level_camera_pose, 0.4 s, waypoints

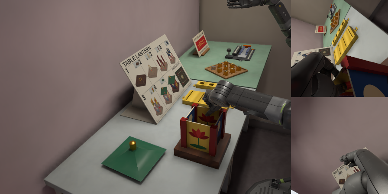R 475 233 1359, -62 -3 -78, -78 -3 62, 96, tips 15 -12 123, 21 106 124, 4 106 125, -13 107 122, -28 104 102. L 210 576 850, -36 88 30, -45 12 -88, 0, tips 15 -38 124, 16 -56 126, 6 -45 63, -10 -43 56, -22 -42 51. Base. Camera 725, -5 49 87, 100 9 0
R619558590438497422422497562096t500500500i500500500m500500500r500500500l500500500 L552644462464588530455512412000t500500500i500500500m500500500r500500500l500500500 B500500500

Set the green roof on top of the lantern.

L552644462464588530455512412025t500521500i500480499m500501505r500502505l500502504
